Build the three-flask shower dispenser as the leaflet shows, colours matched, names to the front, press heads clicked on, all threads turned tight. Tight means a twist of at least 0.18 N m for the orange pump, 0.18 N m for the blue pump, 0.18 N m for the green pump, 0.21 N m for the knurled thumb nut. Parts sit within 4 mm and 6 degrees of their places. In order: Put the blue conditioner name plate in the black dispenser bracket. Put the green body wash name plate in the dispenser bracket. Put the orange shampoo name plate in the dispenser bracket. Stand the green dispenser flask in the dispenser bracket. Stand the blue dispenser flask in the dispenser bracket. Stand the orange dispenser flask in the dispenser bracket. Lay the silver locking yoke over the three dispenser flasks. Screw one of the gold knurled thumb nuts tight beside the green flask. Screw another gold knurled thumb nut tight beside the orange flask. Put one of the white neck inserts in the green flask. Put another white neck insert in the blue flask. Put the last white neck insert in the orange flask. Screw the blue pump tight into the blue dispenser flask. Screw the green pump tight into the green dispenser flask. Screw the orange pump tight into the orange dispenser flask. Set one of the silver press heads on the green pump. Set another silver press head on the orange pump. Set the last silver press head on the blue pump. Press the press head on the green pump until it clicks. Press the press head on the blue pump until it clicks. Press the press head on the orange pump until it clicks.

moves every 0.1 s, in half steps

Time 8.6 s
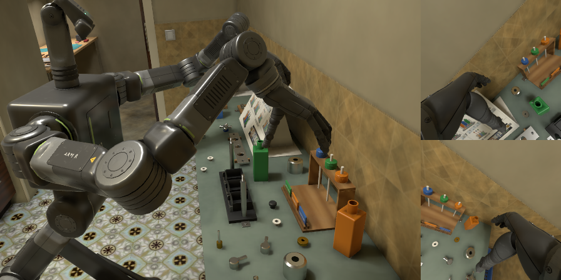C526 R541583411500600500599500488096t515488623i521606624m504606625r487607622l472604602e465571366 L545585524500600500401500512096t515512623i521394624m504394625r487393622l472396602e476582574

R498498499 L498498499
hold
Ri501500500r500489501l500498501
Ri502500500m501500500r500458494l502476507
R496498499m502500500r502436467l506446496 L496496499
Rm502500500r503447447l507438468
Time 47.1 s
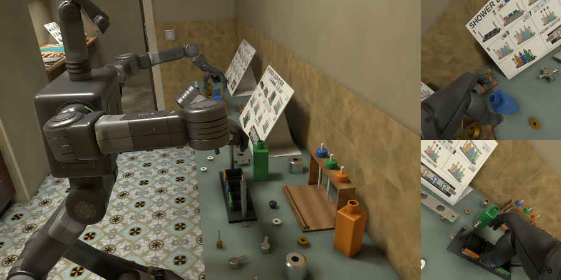C526 R509629498506600499599494509068t515505625i523589626m506588626r490540566l479539560e495573418 L499625653500600500400500495071t515496625i523410626m506410625r490460566l479461560e405581622

R564428513502512504500
R574438514499512504500
R578452515499512504500
R578480515500510503500
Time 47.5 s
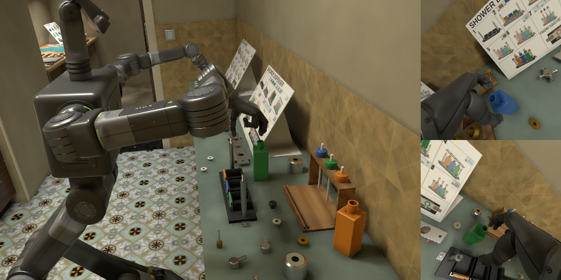C526 R526616502501600499600499499072t515503625i523590626m506590625r490540566l479539560e494566422 L499625654500600500400500495071t515496625i523410626m506410625r490460566l479461560e405581622

R570512513502510501500
R546536507502508501500
R520544501502506501500
R504536498 L498496496
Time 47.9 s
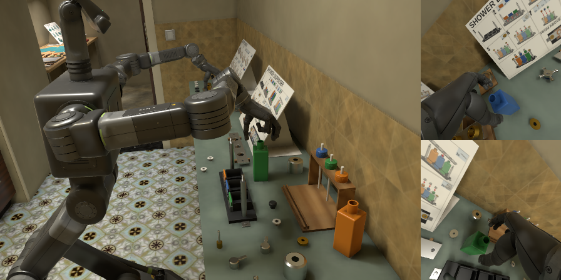C526 R535623504499600500600501493072t515503625i523590626m506590625r490540566l479539560e495570427 L499625654500600500400500495071t515496625i523410626m506410625r490460566l479461560e405581622

R500524497
R498512499
hold
hold
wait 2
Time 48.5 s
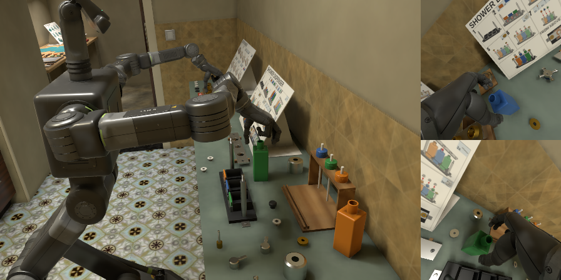C526 R535626504500600500600500493072t515503625i523590626m506590625r490540566l479539560e495572427 L499625653500600500400500495071t515496625i523410626m506410625r490460566l479461560e405581622

hold
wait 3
R497524497500498500500t500503500i500497500m500495500
R495548496500496500500t500509500i500491500m500489500
R495548496t500511500i500490500m500488500
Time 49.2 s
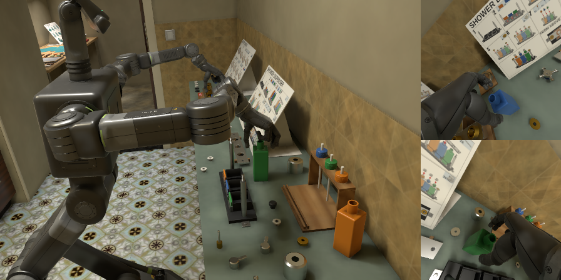C526 R535631504500600500600500495065t515506625i523587626m506585626r490540566l479539560e495575427 L499625653500600500400500495071t515496625i523410626m506410625r490460566l479461560e405581622

R498532496t500510500i500490500m500488500
R498514499501500498500t500510500i500491500m500495500
Ri500495500m500496500
R497498497t500500499i500498499m500498499
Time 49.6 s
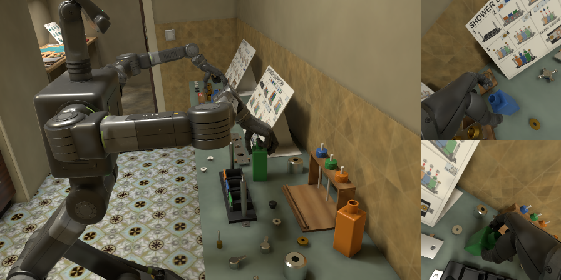C526 R535635504500600500600500495047t514515625i523577626m506577626r490540566l479539560e495577426 L499625653500600500400500495071t515496625i523410626m506410625r490460566l479461560e405581622

Rt501508499i500495499m500493498r500500498l500501498
Rt502517497i499491498m500489497r500500497l500500497
R500498497t502521496i499491498l501500497
Rt502523496i499489498m500488497r500500497l501500497
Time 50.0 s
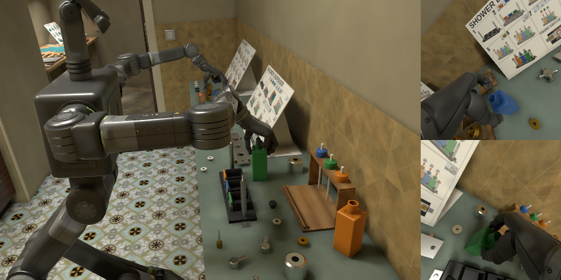C526 R535636504500600500600500495045t515515624i523575625m506574625r490540564l479539558e495577426 L499625653500600500400500495071t515496625i523410626m506410625r490460566l479461560e405581622

Rr500500497
Rl500500498
Rr500500497l500500498
hold
Rr500501497l500501498
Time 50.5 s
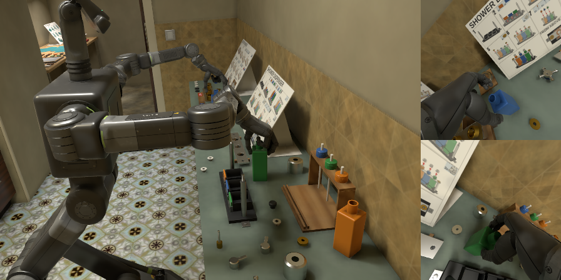C526 R535636504500600500600500495045t515515624i523575625m506574625r490540559l479539554e495577426 L499625653500600500400500495071t515496625i523410626m506410625r490460566l479461560e405581622

R498494499
R498480499
R498464496r500501498l500501498
R494446488500498500500
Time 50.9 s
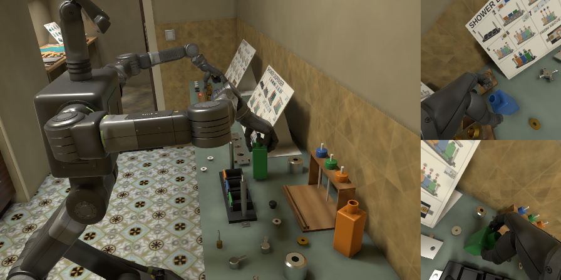C526 R535633504500600500600500495045t515515624i523575625m506574625r490541558l479540553e495575426 L499625653500600500400500495071t515496625i523410626m506410625r490460566l479461560e405581622

R488436477500496500500
R477434458500494500500r499502499l500501499
R468444438500494500500
R462460423500494500500
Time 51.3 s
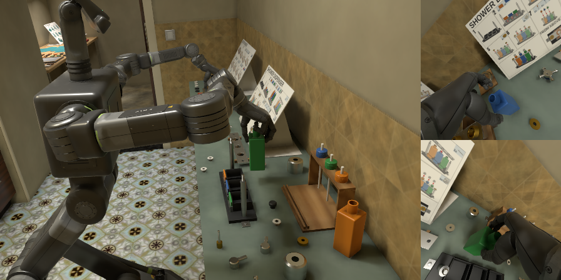C526 R532621497500600500600500498045t515515624i523575625m506574625r490542556l478541551e494568416 L499625653500600500400500495071t515496625i523410626m506410625r490460566l479461560e405581622

R460478416500492500500
R459492415499492502500
R456498415499494502500
R458502419500494500500
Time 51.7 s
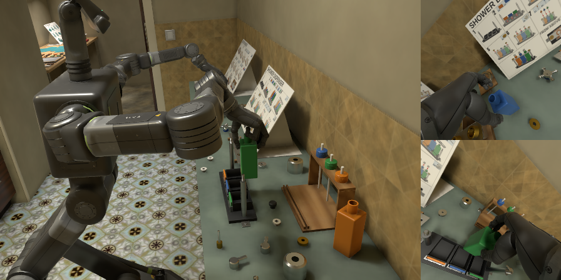C526 R522617477501600500600499504045t515515624i523575625m506574625r489543556l478542550e488567397 L499625653500600500400500495071t515496625i523410626m506410625r490460566l479461560e405581622

R463506426500494500500
R468514438
R477520453500498503500
R487520471
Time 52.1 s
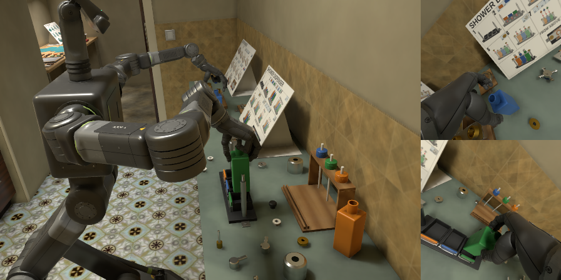C526 R515619465501600500600499507045t515515624i523575625m506574625r489543556l478542550e481569383 L499625653500600500400500495071t515496625i523410626m506410625r490460566l479461560e405581622

R494516488
R498508496
hold
hold
